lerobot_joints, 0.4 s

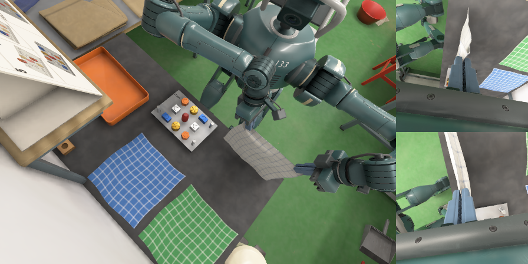R joints 118 15 -86 103 -65 75 11, 346 82 232, 6 34 -94, 98 -18 0, 3. L joints 131 68 -106 105 -52 97 -58, 380 279 232, -5 -34 -94, 99 -16 1, 2. Torso joints 255. Base. Camera 700 -1 800, -38 -7 -92, -53 83 16
{"right_j1.pos": 117.9, "right_j2.pos": 14.5, "right_j3.pos": -85.7, "right_j4.pos": 102.9, "right_j5.pos": -65.0, "right_j6.pos": 74.6, "right_j7.pos": 11.2, "right_grip.pos": 2, "left_j1.pos": 130.7, "left_j2.pos": 68.1, "left_j3.pos": -106.0, "left_j4.pos": 105.2, "left_j5.pos": -52.4, "left_j6.pos": 96.7, "left_j7.pos": -57.8, "left_grip.pos": 2, "t1.pos": 254.6, "forward.pos": 0.0, "left.pos": 0.0, "turn_left.pos": 0.0}

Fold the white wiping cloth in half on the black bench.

{"right_j1.pos": 117.4, "right_j2.pos": 14.6, "right_j3.pos": -86.0, "right_j4.pos": 102.4, "right_j5.pos": -65.4, "right_j6.pos": 74.5, "right_j7.pos": 10.4, "right_grip.pos": 3, "left_j1.pos": 129.8, "left_j2.pos": 67.5, "left_j3.pos": -106.2, "left_j4.pos": 104.5, "left_j5.pos": -52.8, "left_j6.pos": 96.0, "left_j7.pos": -58.3, "left_grip.pos": 3, "t1.pos": 254.6, "forward.pos": 0.0, "left.pos": 0.0, "turn_left.pos": 0.0}
